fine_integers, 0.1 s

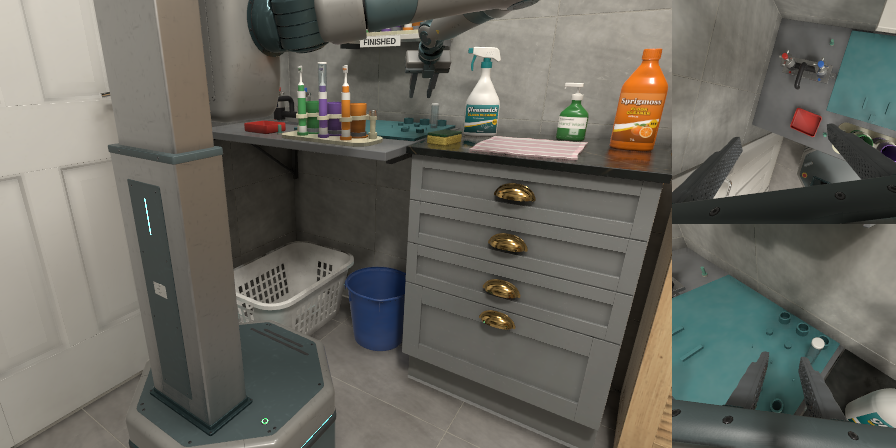R 694 -213 1006, 62 42 -66, 55 -83 -1, 46. L 497 262 1335, 7 31 -95, 42 -87 -25, 128. Base. Camera -654 -836 1093, 76 55 -35, 58 -81 -1
69442,-21279,100577,-25518,-7651,-11446,4550,49718,26171,133462,-27759,-5985,-2019,12800,0,0,0

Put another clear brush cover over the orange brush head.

74693,-23733,97657,-26886,-5236,-11917,4550,49731,26154,133471,-27775,-5993,-2013,12800,5,-1,0
